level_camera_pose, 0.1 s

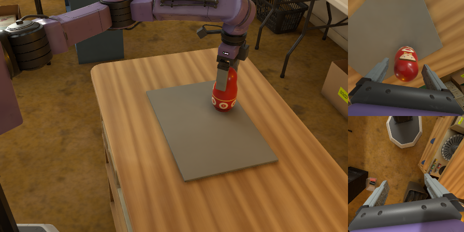R -328 514 403, 0 100 0, 69 0 72, 94. L 182 649 935, 0 100 0, 44 0 90, 89. Base. Camera 768, 3 65 76, 100 -4 0
R418628351500600500569500572094 L545662484500600500544500590089 B500500500

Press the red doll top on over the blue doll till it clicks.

L545662484500600500544500590094
